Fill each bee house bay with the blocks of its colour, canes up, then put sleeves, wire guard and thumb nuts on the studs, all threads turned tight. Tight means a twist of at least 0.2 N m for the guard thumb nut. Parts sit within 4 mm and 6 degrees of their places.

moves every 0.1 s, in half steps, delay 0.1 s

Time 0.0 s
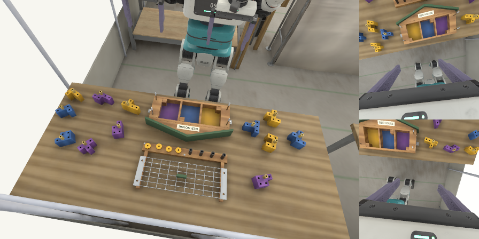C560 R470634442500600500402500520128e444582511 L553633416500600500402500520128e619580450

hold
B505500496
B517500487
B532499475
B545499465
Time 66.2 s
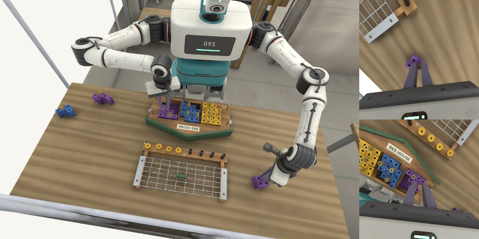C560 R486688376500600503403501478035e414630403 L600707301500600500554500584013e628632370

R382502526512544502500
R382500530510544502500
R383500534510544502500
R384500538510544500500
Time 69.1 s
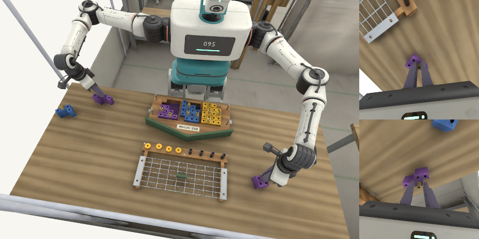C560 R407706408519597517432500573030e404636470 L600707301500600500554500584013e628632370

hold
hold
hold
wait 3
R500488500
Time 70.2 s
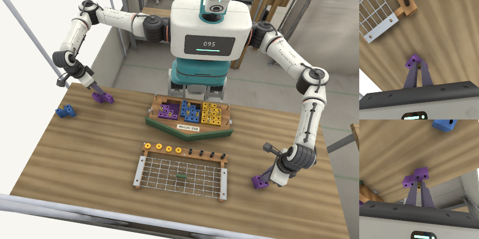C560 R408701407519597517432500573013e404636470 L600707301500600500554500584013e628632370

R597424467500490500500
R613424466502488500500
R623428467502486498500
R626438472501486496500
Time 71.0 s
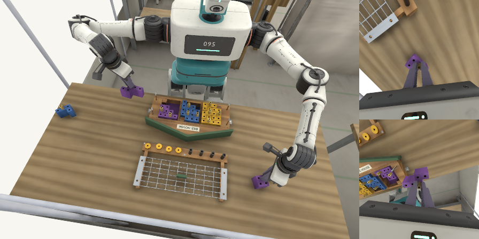C560 R458674396514597521419499558013e402634431 L600707301500600500554499584013e628632370

R628500509501486496500
R621504514501488496500
R611508514501490496500
R587524512500492498500
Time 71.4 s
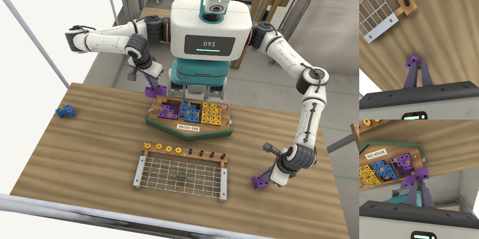C560 R482674398512597522414499551013e408631413 L600707301500600500554500584013e628632370

R559542510500494498500
R532556505
R512560502e498522500
R502548500500500498500
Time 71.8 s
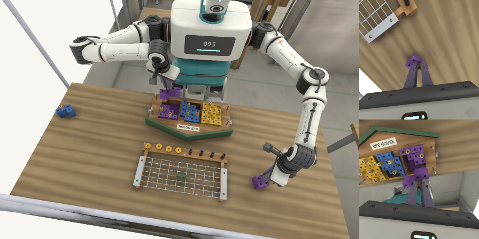C560 R496684400512597523412500547013e415633401 L600707301500600500554500584013e628632370

R500530500
R500514498
hold
hold
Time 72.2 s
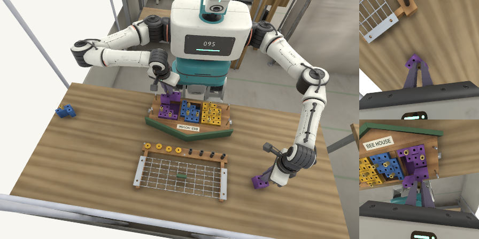C560 R496690400512597523412500547013e415635401 L600707301500600500554500584013e628632370

hold
R500500500
R502504500
R502508500
R500512500
R498518498
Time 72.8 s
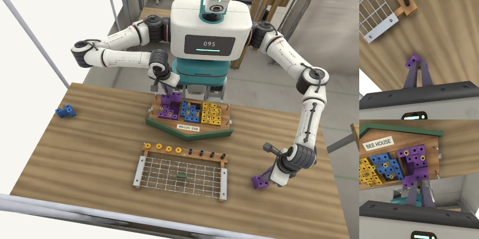C560 R496691400512597523412500547013e415636401 L600707301500600500554500584013e628632370

R498520498
R500518498
R500514498
R500508500
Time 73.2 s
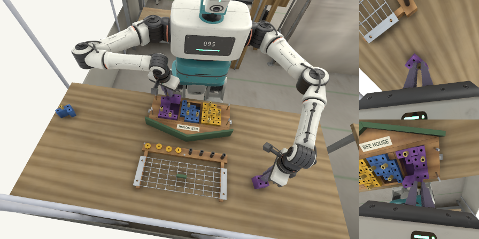C560 R496695399512597523412500547013e415638401 L600707301500600500554500584013e628632370

hold
hold
R500510500
R500522500
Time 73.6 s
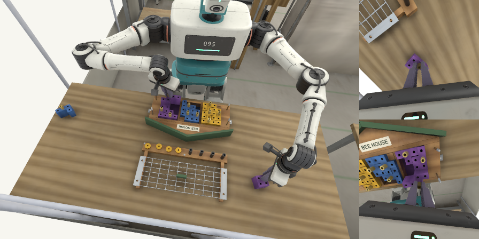C560 R496696399512597523412500547013e415639401 L600707301500600500554500584013e628632370

R500526500
R500524500
R500520502
R499514504
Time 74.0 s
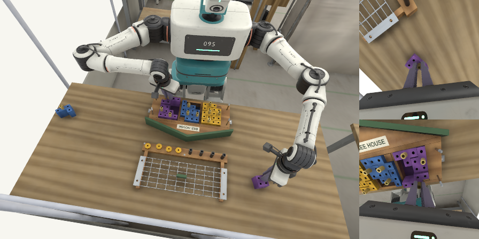C560 R496701399512597523412500547013e415641402 L600707301500600500554500584013e628632370

R500510502
R498506500
hold
R500500500
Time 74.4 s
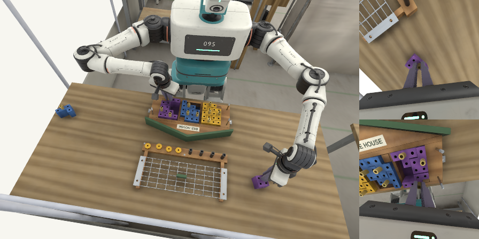C560 R496703400512597523412500547013e414642402 L600707301500600500554500584013e628632370

hold
hold
R500500500500500500510
R500500500500500500508
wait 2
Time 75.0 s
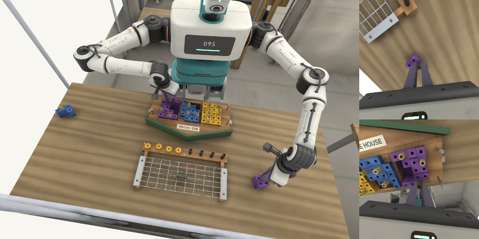C560 R496703400512597523412500547021e414642402 L600707301500600500554500584013e628632370

hold
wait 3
R500486500 L498484502500502500500
R500468500 L493464507500504500500
R496444499500502500500 L479432519498512500500e513462510
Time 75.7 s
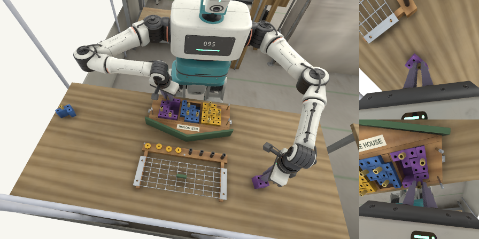C560 R495701399512597523412500547021e414640402 L600705301500600500554500584013e629630370

R488430500500506500529 L460410536500522500500e512446514
R468440495500516500500 L436402559502536500500e510444516
R445462491498526502500 L417414574502546500500e504452513
R415482486497538504500 L408444582502552500500
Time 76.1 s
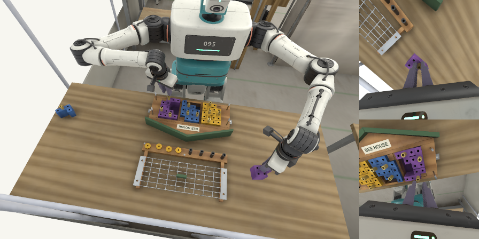C560 R491689399514597521416501554021e409635410 L589686311500600499571500571013e631619374

R393496483495548505500 L403472588502554500500
R384502481497554506500 L400490589502554500500
R380502481497556506500 L401498587502554500500e473488492
R376502480497556508500 L401502587502554502500e467486491
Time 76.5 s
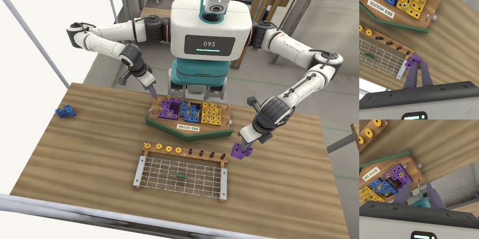C560 R468687395518598512441500581050e401636440 L568680330501600499593499537013e628616373

R374502480496556510500 L401502587502556502500
R374500480496556510500 L401500587502554500500
R373500482498556510500e505504559 L401502587502554500500
R371502483500558510500e505504543 L401502587502554502500
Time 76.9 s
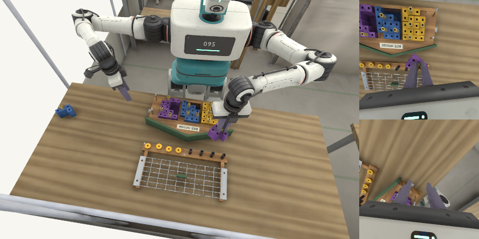C560 R441687391516599503480500598050e401636458 L547681349501600500600499497013e616614370

R371502483500558510500e503504529 L403500586502554502500
R373502484500556510500 L403500586500554500500
R373502484500556510500 L403500586500554500500e407494497
R373502486503556509500 L405500584502552500500e406492505
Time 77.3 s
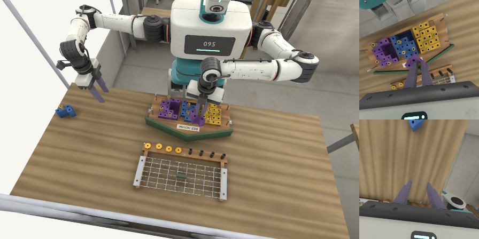C560 R413687388511599498522500597050e402636462 L525681368501600499590499457013e597613368

R372502487503558509500 L412500579502548502500
R372502487505558509500 L429506563500540502500
R374502488505556509500 L448512546500530502500
R383514487505552509500 L472530526502516502500
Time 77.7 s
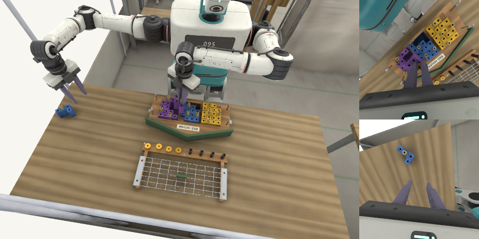C560 R389687386506600497557499582050e401636459 L509681382501600499573499431013e583613370

R396526489505546509500 L489542508
R422540492503534507500 L498540502500502500500
R449550492501522504500 L500528500
R473544494501512504500 L500514500500500500500
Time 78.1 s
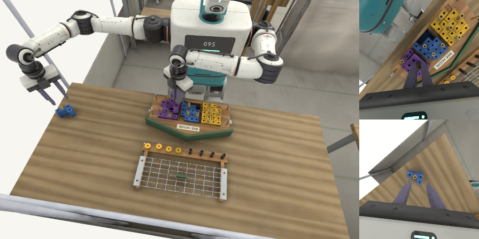C560 R366694384502600500582499557050e400636449 L505690385500600500567500426013e578618369

R490528496
R500512498
hold
hold
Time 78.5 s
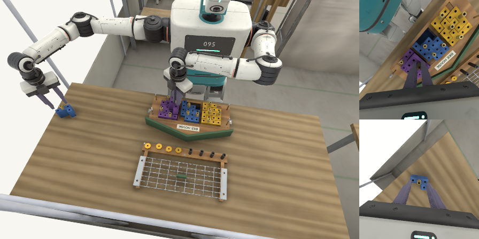C560 R364699384500600500584500554050e400636449 L505691385500600500567500426013e579618369

hold
R498510500500500500480 L502500500
R498518500 L502502502
R500528500 L502506502498502500500
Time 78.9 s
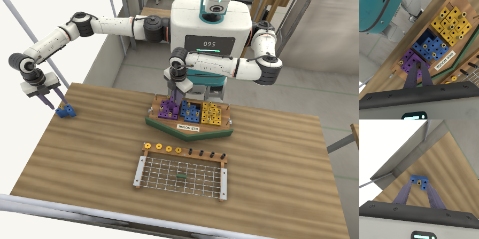C560 R363700384500600500584500554050e400637449 L506691385500600500567500426013e579618369

R500532500 L500512500e498496502
R500528500 L498518500500500500500
R500520500 L498520500
R500510500 L500518500
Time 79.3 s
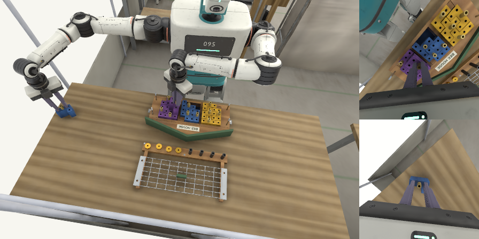C560 R363706384500600500584500554030e400637449 L505694386500600499567499425013e578618369

L500514500
L500508502
hold
L500500500
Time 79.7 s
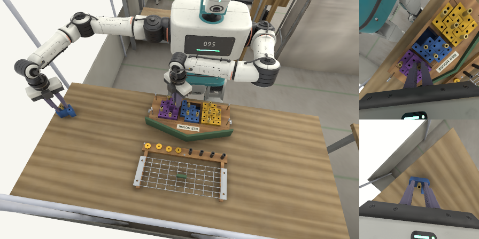C560 R363707384500600500584500554030e400637449 L505696386500600499567500425013e578620369

hold
R500500500500500500470 L500502498
L500510498
L500520500
L500526502
L500524500
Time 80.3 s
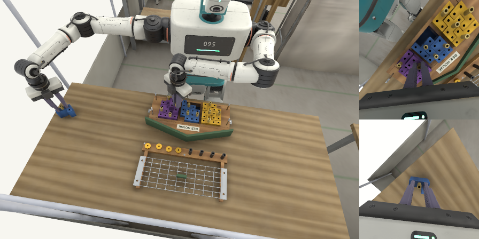C560 R363707384500600500584500554015e400637449 L505700386500600499567500425013e578622368

L500520500
L500514500
L500510500
L500506500
